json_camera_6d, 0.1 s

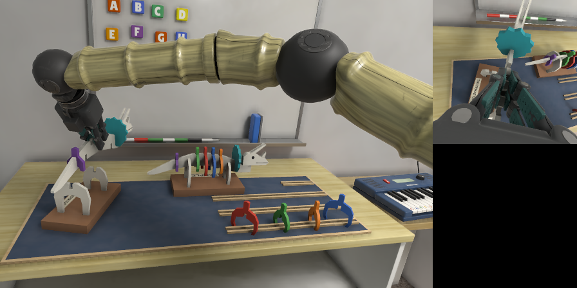R -307 -15 806, 3 56 83, 99 12 -11, 8. Base. Camera 485, 8 -94 -33
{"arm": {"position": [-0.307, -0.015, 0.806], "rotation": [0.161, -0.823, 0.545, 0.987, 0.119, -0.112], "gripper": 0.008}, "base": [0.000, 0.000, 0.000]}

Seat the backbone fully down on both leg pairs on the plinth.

{"arm": {"position": [-0.345, 0.007, 0.804], "rotation": [0.109, -0.832, 0.543, 0.994, 0.102, -0.044], "gripper": 0.000}, "base": [0.000, 0.000, 0.000]}
